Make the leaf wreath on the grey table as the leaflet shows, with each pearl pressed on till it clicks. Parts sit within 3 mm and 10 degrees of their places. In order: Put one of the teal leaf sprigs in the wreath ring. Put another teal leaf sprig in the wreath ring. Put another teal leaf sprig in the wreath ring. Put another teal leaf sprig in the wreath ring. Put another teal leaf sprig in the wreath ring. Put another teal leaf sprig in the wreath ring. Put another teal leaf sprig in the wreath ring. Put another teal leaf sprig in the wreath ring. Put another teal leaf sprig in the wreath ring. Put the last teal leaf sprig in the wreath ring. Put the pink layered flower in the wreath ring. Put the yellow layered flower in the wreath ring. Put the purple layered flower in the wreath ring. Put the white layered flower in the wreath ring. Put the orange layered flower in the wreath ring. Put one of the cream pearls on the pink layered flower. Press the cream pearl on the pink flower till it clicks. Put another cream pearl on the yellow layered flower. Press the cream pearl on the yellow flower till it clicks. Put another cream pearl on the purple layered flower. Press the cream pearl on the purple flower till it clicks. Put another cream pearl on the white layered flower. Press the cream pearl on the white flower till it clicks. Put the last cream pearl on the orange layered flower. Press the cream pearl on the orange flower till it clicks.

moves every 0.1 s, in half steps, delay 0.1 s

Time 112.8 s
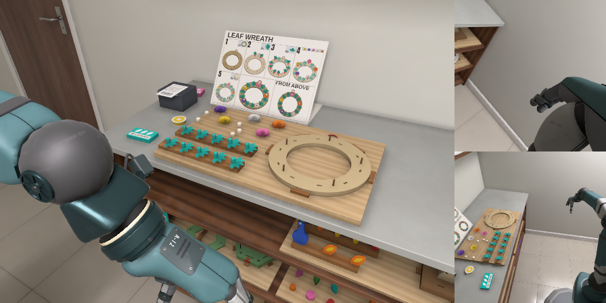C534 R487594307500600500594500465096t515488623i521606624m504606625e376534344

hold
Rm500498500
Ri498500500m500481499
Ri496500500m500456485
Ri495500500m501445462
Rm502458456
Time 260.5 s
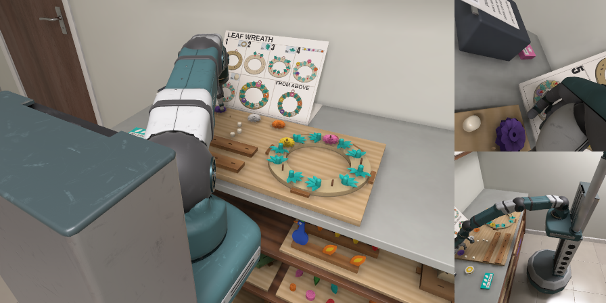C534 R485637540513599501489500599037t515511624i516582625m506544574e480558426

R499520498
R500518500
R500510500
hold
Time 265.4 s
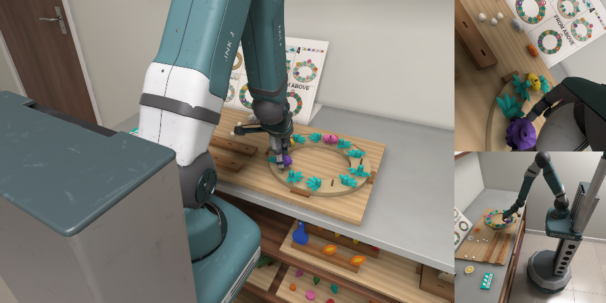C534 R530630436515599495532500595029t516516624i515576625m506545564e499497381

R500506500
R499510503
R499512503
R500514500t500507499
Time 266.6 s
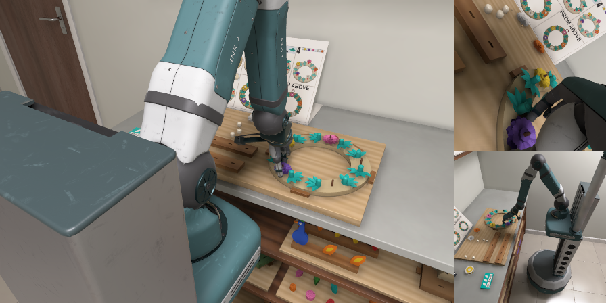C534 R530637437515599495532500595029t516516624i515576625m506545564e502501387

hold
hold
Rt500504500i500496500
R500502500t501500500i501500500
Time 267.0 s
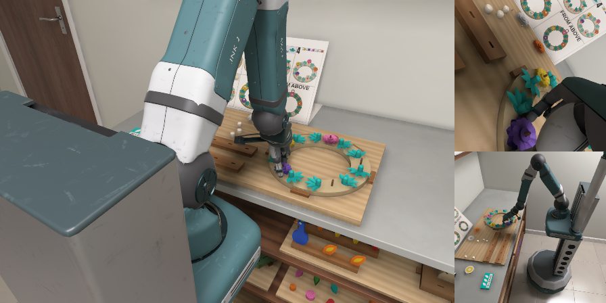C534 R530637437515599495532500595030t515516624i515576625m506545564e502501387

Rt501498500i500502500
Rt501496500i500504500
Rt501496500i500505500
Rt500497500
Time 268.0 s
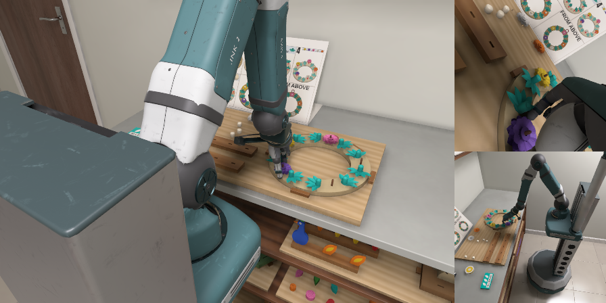C534 R530637437515599495532500595037t515511624i515581625m506545564e502501387

R501494502
R501484502
R501470504
R499458513500498500500i500501500m500500502
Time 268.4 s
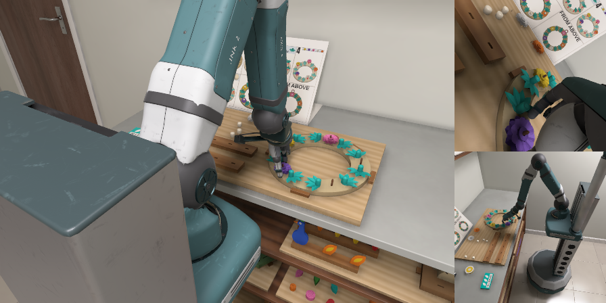C534 R530635437515599495532500595039t515511624i515584625m506545564e501499384

R496460534500496500500i500498500m500499505
R490476566501492502500m500500506
R487492597499490503500t500501500m500500506
R484498618501488504500m500499505
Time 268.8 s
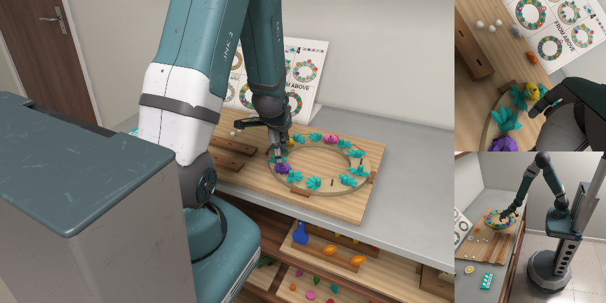C534 R529628450514599496527500596038t515511624i515583625m506544570e498499385

R481500632502490503500
R478500636502490503500m500499502
R477500637502492503500m500500501
R477498637502492503500
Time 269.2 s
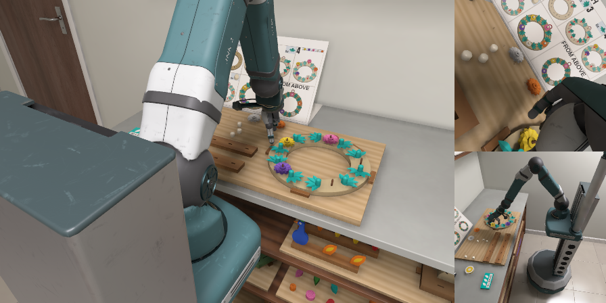C534 R526628474512599497521501598037t515511624i515583625m506543574e497508398

R478500636502494503500
R478500636502494503500
R480500627502496503500
R482502612504498502500
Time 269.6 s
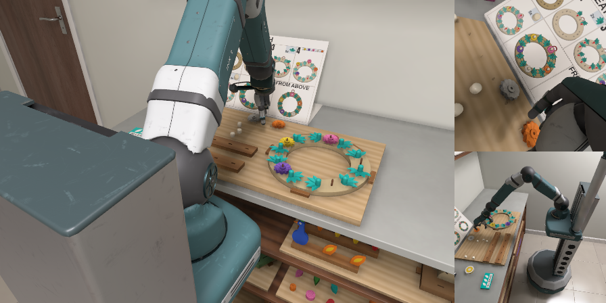C534 R522628503509600497516501599037t515511624i515583625m506543574e496522410

R485512586504498502500
R490526554
R496532527
R499528510
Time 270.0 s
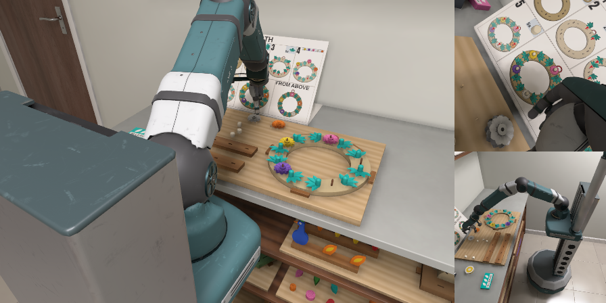C534 R519632518508600498515501599037t515511624i515583625m506543574e495534417

R499518503
R500512500
hold
R500502500
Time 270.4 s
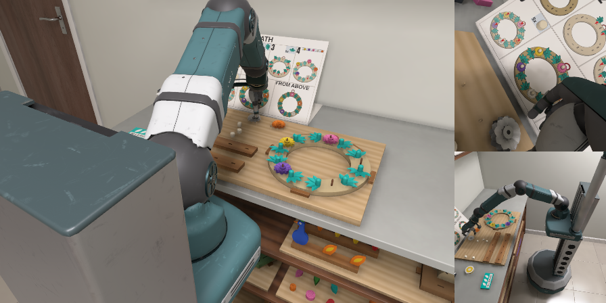C534 R519636519508600499515500599037t515511624i515583625m506543574e496536418

hold
hold
R493502500500498500500
R487506502
R485510503500498500500
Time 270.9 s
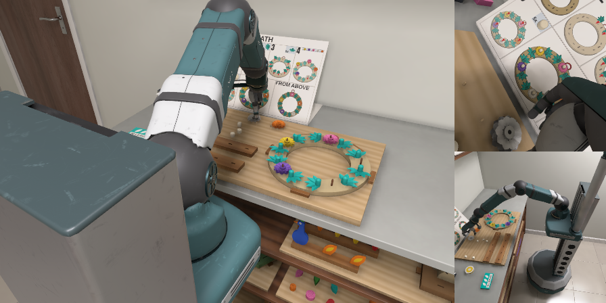C534 R518636519508600499514500599037t515511624i515583625m506543574e495536418

R489514502
R494518499
R497520499
R500516500
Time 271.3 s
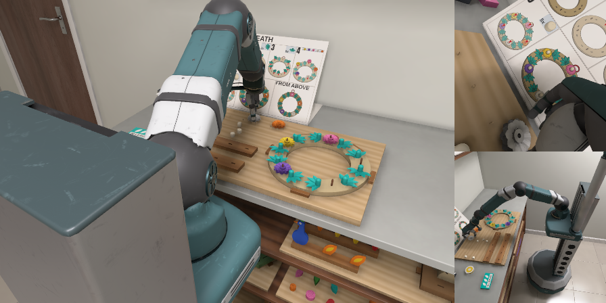C534 R516639519508600499514500599037t515511624i515583625m506543574e495538419

R500510500
hold
hold
Rt500504500i500494500
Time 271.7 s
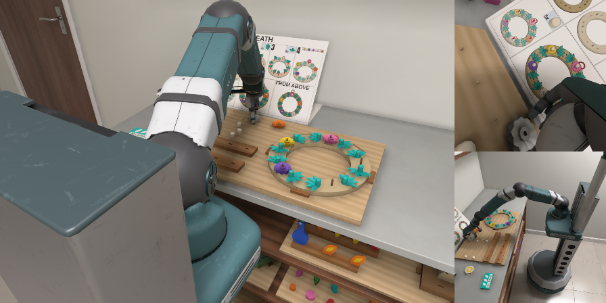C534 R516641520508600499514500599037t515511624i515583625m506543574e495539420

hold
Rt500504500
Rt500504500i500495500
Rt500504500i500495500
Rt500504500
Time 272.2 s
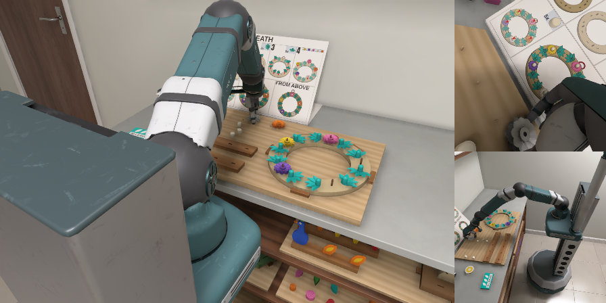C534 R516641519508600499514500599030t515515624i515576625m506543574e495539420

Rt500502500i500499500
Rt500506499i501495499m500500498
Ri501494499m500500497
Rt501507499i501493499m500500497
Rm500500497
Rm500500497
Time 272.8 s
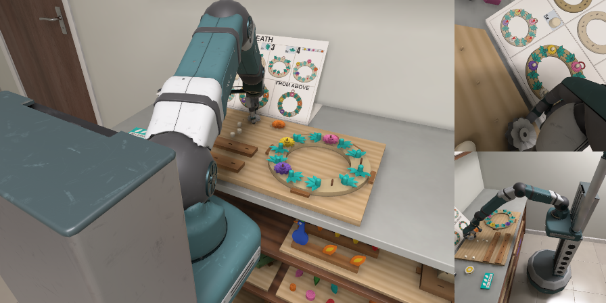C534 R516641520508600499514500599028t515516624i515574625m506543571e495539420

Rm500500497
R500500500m500500497
R500494500
R500482500m500500497
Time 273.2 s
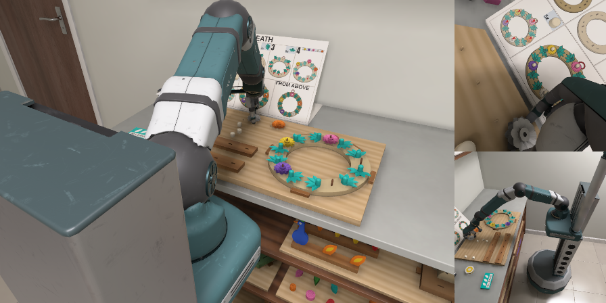C534 R516641520508600499514500599028t515516624i515574625m506544567e495539420

R502464499
R502450496
R509450477
R520458454499502498500
